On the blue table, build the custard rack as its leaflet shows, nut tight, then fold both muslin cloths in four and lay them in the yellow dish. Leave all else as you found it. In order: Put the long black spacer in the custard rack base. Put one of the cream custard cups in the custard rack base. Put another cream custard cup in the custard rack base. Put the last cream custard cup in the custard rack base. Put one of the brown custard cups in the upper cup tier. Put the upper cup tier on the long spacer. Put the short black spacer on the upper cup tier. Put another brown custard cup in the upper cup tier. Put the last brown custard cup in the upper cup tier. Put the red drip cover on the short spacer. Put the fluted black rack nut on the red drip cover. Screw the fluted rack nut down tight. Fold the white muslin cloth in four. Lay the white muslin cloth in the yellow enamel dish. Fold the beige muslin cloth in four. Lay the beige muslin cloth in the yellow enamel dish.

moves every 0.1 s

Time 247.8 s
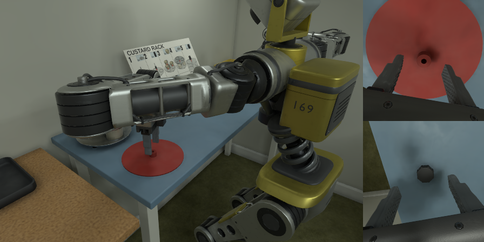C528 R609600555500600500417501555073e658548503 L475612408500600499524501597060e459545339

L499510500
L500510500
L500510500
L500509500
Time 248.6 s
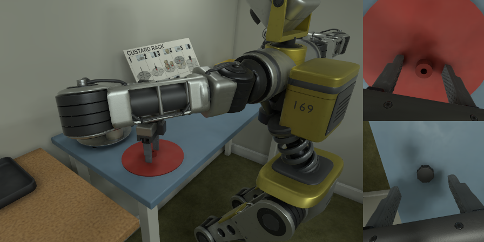C528 R609600555500600500417501555073e658548503 L475618408500600500524501597060e458547341

hold
L500501500500500500460
L500501500500500500460
L500500500500500500460
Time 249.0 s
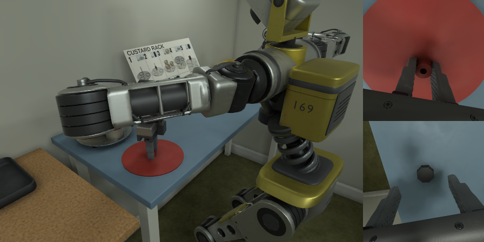C528 R609600555500600500417501555073e658548503 L475618409500600500524500597023e458547341

L500500500500500500477
hold
hold
L499492500
L499483500
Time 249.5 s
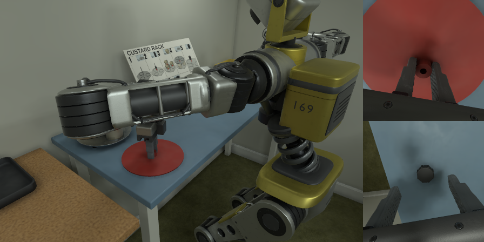C528 R609600555501600500417501555073e658548503 L475617408500600500524501597023e458546340

L499474501
L499469501
L499467501
L499468501
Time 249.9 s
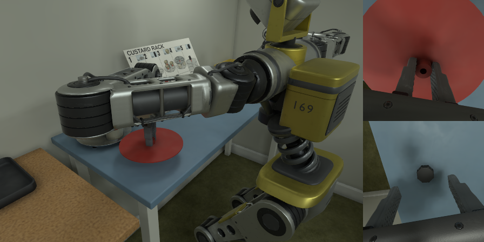C528 R609600555500600500417501555073e658548503 L474605409500600500524500597023e459544339

L499468501
L499468501
L499468501e500490501
L498468502e500487503
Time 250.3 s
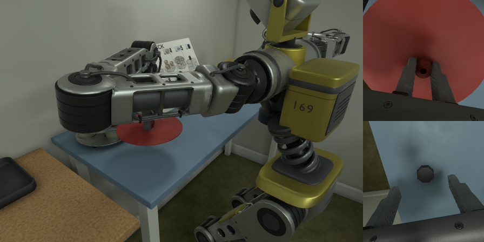C528 R609600555501600500417501555073e658548503 L474591409500600500524500597023e459541339

L496469504
L492471506500499500500
L486476510
L480482514
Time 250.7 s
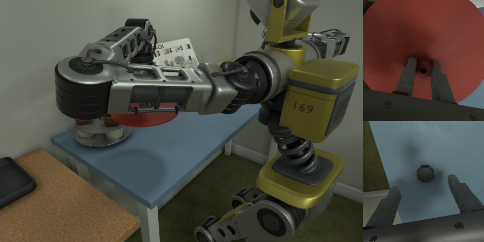C528 R609600555500600500417501555073e658549503 L470578412500600500523500597023e458536342

L476490517
L475497518
L474500519
L474500519
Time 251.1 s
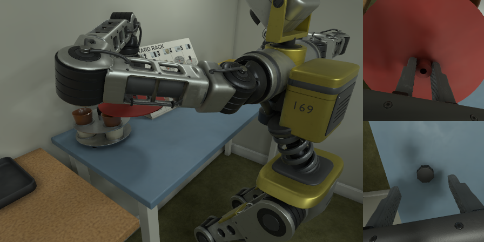C528 R609600555500600500417501555073e658549503 L461576419500600500523500597023e456533349

L474500518e496492516
L474500518
L475499519
L475499519
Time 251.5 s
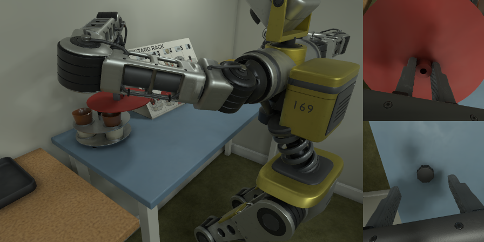C528 R609600555501600500417501555073e658548503 L448576428500600500523500597023e454531357

L474499518
L474500518
L474500518
L475499518
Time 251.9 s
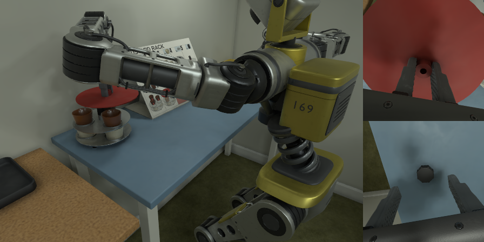C528 R609600555501600500417501555073e658548503 L438576435500600500523500597023e453530367

L477499517
L481500514
L485500510
L490499507
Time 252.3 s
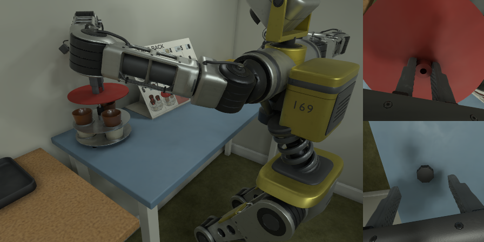C528 R609600555501600500417501555073e658548503 L428576443500600500523500597023e452530376

L495499504
hold
hold
hold
L500500500
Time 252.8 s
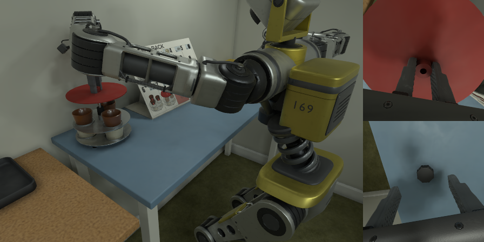C528 R609600555500600500417501555073e658548503 L426576444500600500523500597023e452530377

L500501500
L501503500
L501504500
L500505500500501500500
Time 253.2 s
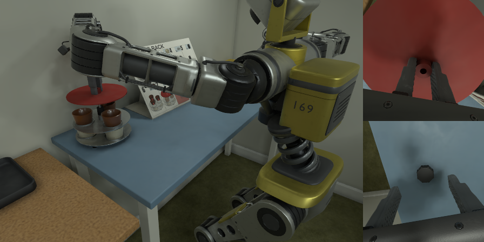C528 R609600555500600500417501555073e658548503 L426578444500600500523500597023e452531377

L500505500
L501504500
L501503500e501498498
L500502500
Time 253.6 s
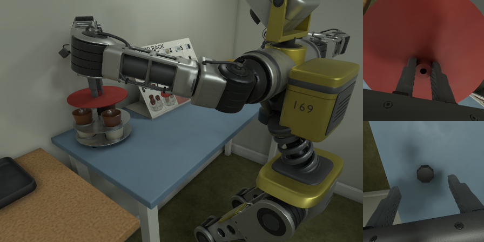C528 R609600555501600500417501555073e658548503 L427580444500600500524500597023e452531377

L500501500
hold
hold
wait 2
L500500500
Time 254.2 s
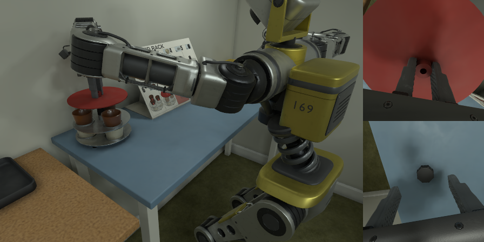C528 R609600555500600500417501555073e658548503 L427581444500600500524500597023e452531377

L500501500
L501502500
L501503500
L500503500
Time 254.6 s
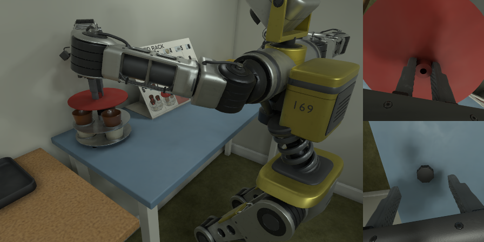C528 R609600555500600500417501555073e658548503 L427582444500600500524500597023e452531377

L500502500
L500502500
L500502500
L500503500
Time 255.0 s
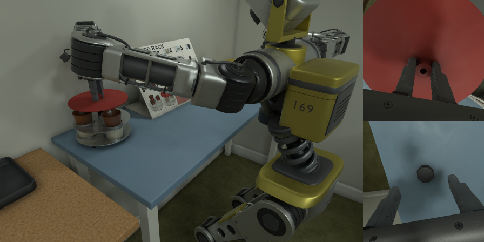C528 R609600555500600500417501555073e658548503 L427583444500600500524500597023e452532377

L500503500
L500502500
L500502500
L501502500
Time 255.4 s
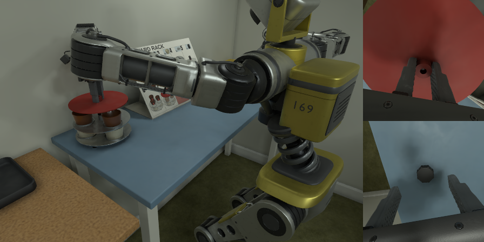C528 R609600555500600500417501555073e658548503 L427585444500600500524500597023e452533377

L501502500
L500502500
L500502500
L500503500
L500504500
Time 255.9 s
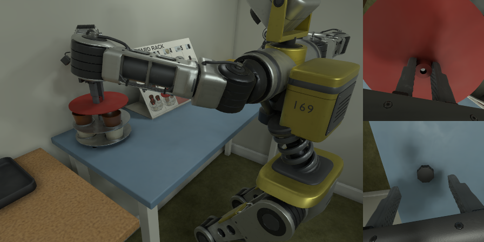C528 R609600555500600500417500555073e658548503 L427586444499600500524500597023e452533376

L500506500
L500500500
hold
hold
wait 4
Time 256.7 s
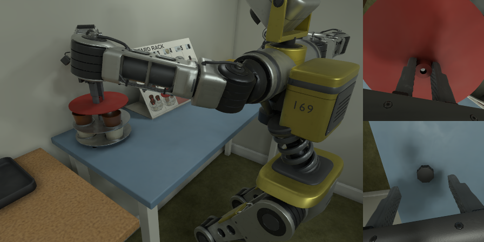C528 R609600555500600500417501555073e658548503 L427586444500600500524500597023e452533376

L500500499
L500501499
L500502499
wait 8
L500503499
hold
L500502499
hold
hold
hold
hold
hold
L500503499
hold
hold
L500502499
hold
hold
hold
L500503499
hold
hold
L500504499
hold
L499504500
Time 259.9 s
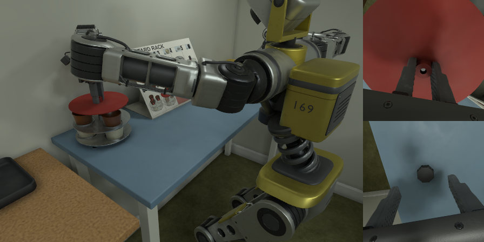C528 R609600555500600500417501555073e658548503 L427586444499600500524500597023e452533376

hold
L499503499
hold
L500503499
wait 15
L500504499
hold
L500503499
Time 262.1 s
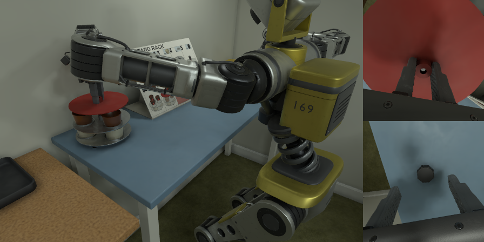C528 R609600555500600500417501555073e658548503 L427586444499600500524500597023e452533376

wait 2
L499502499
hold
L499502500
hold
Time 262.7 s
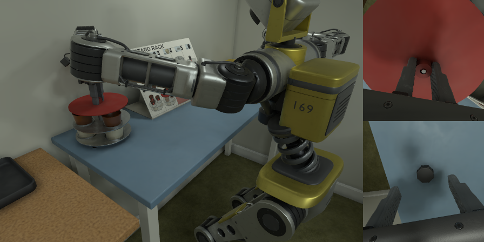C528 R609600555501600500417501555073e658548503 L426587444500600500524500597023e452533376

L501499500
L501501500
L500502500
L500502500
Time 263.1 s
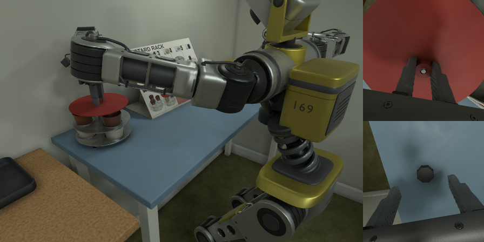C528 R609600555500600500417501555073e658548503 L427587444500600500524500597023e451534376

L500502500
L500502500
L500502500
L500502500500500499500
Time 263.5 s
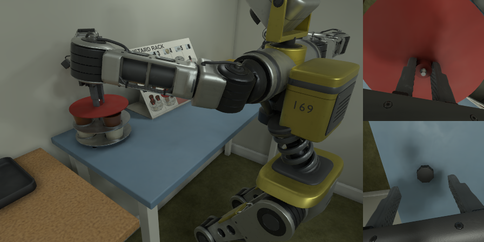C528 R609600555500600500417501555073e658548503 L426589444500600500524500597023e451534376

L501502500
L501501500
L500502500
L500502500
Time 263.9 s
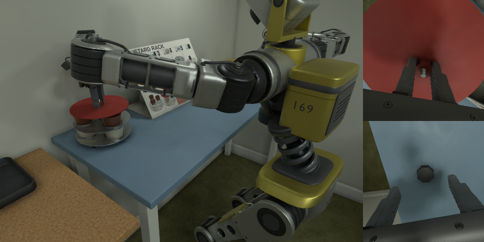C528 R609600555500600500417501555073e658548503 L427590444501600500524500597023e451535376

L500502500
L500502500
L500502500
L501503500
L501504500499500499500
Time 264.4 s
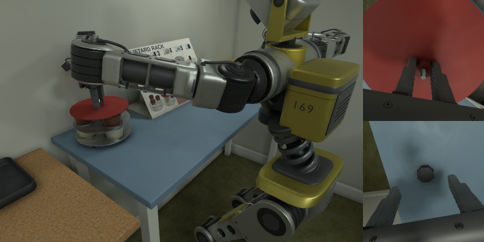C528 R609600555500600500417501555073e658548503 L427590444500600500524500597023e451535376

hold
L500503499
L500503499499500500500
hold
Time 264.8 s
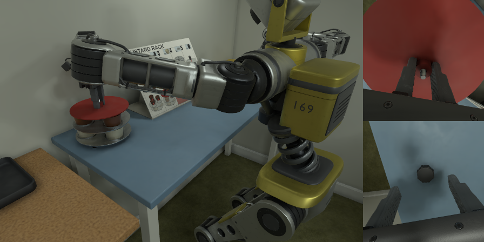C528 R609600555500600500417501555073e658548503 L427590444500600499524501597023e451535377

L500499500500500500500
hold
hold
hold
hold
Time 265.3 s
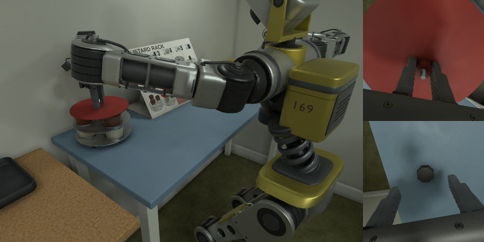C528 R609600555500600500417501555073e658548503 L427590444501600499524501597023e451535377

L500500500500500500504
hold
L500499500500500500511
L500500500
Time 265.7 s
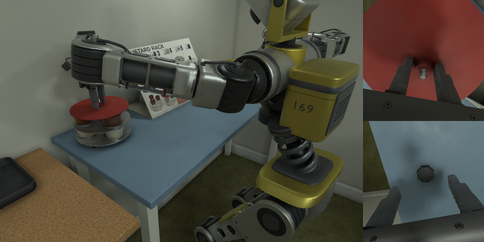C528 R609600555500600500417501555073e658548503 L427590444500600499524500597034e451535377

L500501500500500500517
hold
hold
hold
L500492500
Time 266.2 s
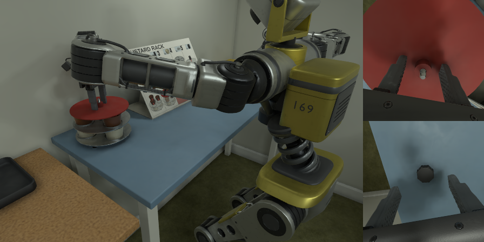C528 R609600555500600500417501555073e658548503 L427590444500600499524500597051e451535377

L500482500
L501474500
L503470499
L512475497
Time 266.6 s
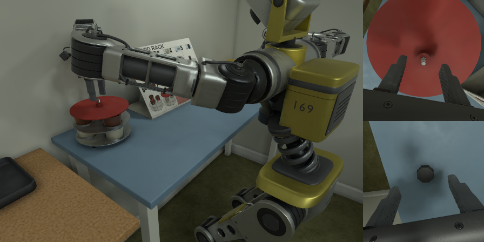C528 R609600555500600500417501555073e658548503 L427580444500600499524500597051e452531377

L523483494500501500503
L529492492
L531498492500501500500
L532501492500502500500
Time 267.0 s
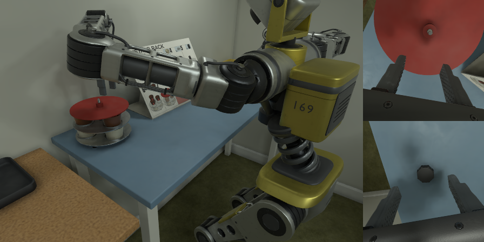C528 R609600555500600500417501555073e658548503 L439576441500600500525500597054e452530371

L532501492
L532501492500501499500e502497489
L532501492500502499503
L532500492
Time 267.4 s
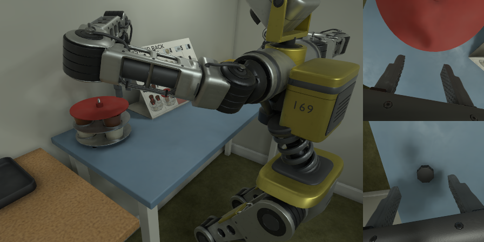C528 R609600555500600500417501555073e658549503 L453576437500600500528500596057e453529365

L532500491500501500500
L532501491500501500500
L532501492500501499500
L531501492500502499500
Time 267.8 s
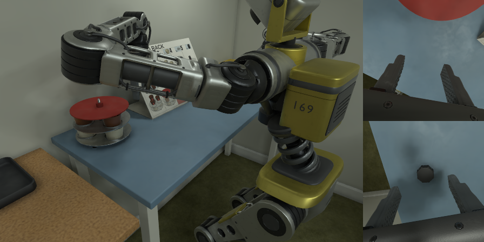C528 R609600555500600500417501555073e658548503 L467576433500600500529500596057e453529363

L531501492500502500503
L529500493e502493500
L525500494500501499500
L518500495
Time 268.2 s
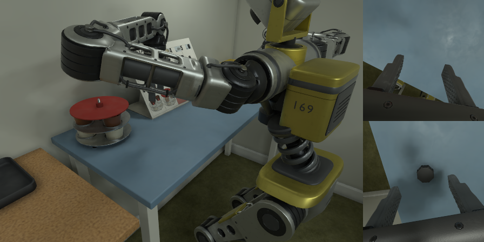C528 R609600555500600500417501555073e658548503 L480577430500600500532500595060e454527362

L512500497
L506500499
L502500500
hold
hold
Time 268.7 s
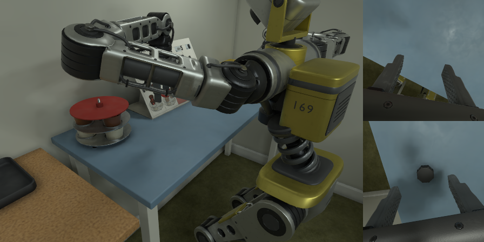C528 R609600555500600500417501555073e658548503 L483577429500600500532500595060e454527363

R500503500500501500500
R500507501500502500500
R501510502500503500500
R501511502500504500500
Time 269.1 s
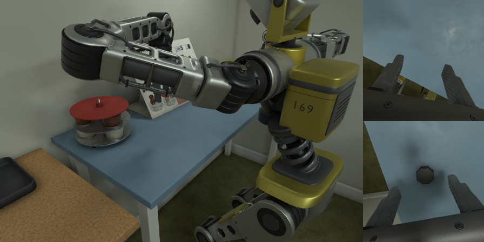C528 R609604556501600500419501558073e658549503 L483577429500600500532500595060e454527363

R500512502500505500500
R500512502500505500497
R501511502500504500500
R501509501500503500500
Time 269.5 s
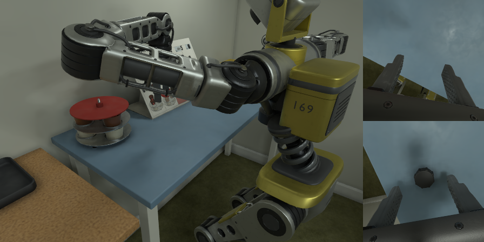C528 R610609557501600499423501564070e658549503 L483577429500600500532500595060e454527363

R500507501501503501500
R500505501
hold
hold
hold
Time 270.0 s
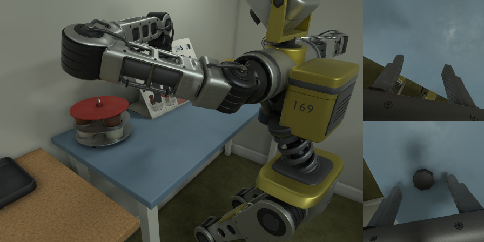C528 R610610557500600500424500565070e658549503 L483577429500600500532500595060e454527363

R500502500
R500504500500500500497
R500506500
R500507500
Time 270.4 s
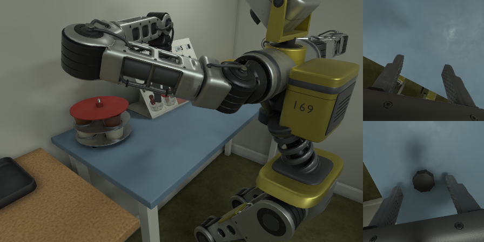C528 R610612557500600500424500565067e658549503 L483577429500600500532500595060e454527363

R499507500
R499507500499500500496
R500508500
R500508500
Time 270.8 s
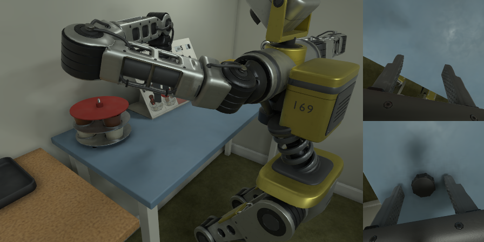C528 R610616557500600499424500565063e657550504 L483577429500600500532500595060e454527363

R500506500
R500505500500500499497
R500504500
R500503500
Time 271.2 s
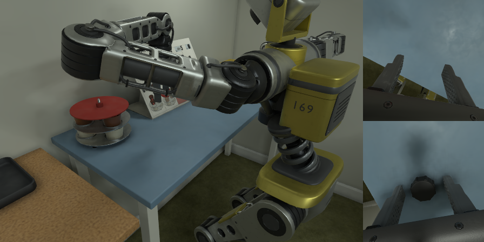C528 R609618557501600499424501565060e657550504 L483577429500600500532500595060e454527363

hold
hold
hold
R500500500501500500495
hold
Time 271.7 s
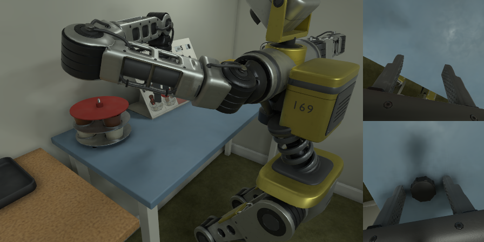C528 R609618557501600500424500565055e657550504 L483577429500600500532500595060e454527363

R500500500500500500495
R500500500500500500495
R500500500500500500495
R500500500500500500495
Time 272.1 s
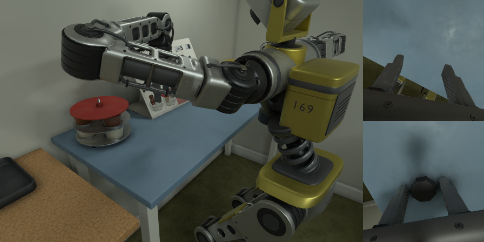C528 R610618557501600500424501565045e657550504 L483577429500600500532500595060e454527363

R500500500500500500495
R500500500500500500495
R500500500500500500495
R500500500500500500495
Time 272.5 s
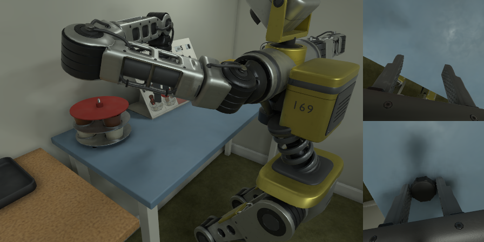C528 R609618557501600500424501565035e657550504 L483577429500600500532500595060e454527363

R500500500500500500495
R500500500500500500495
hold
R500500500500500500495
hold
R500500500500500500504
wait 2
R500490500
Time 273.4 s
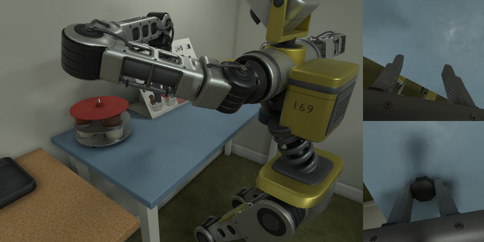C528 R609618557501600500424501565033e657550504 L483577429500600500532500595060e454527363

R500478500
R499467499
R496463496
R487466490500497500500
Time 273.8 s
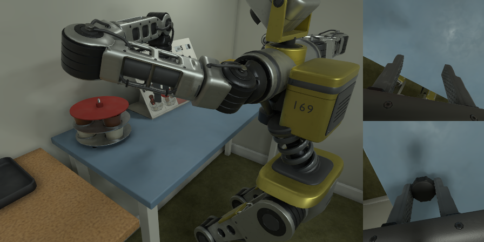C528 R609605556501600500424500565033e658549503 L483577429500600500532500595060e454527363

R479473484499494500500
R472480480499492500500
R469485478500492500500
R469487477500492500500
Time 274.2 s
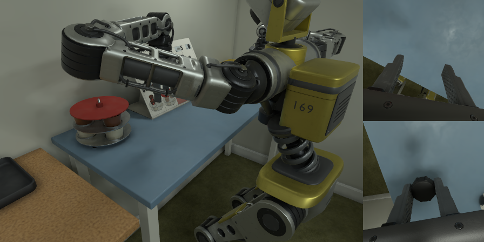C528 R597596548501600500418500557033e655549506 L483577429500600500532500595060e454527363

R469487477500491501500
R468487477499491501500
R468487477499492500500
R468487477500492500500e480496513 Le500500500
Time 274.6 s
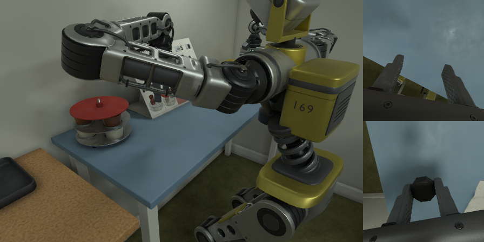C528 R583590538500600500411500545033e648549511 L483577429500600500532500595060e454527363

R469487477500492500500
R469487477500492500500
R469487477500491500500
R469487477499491501500
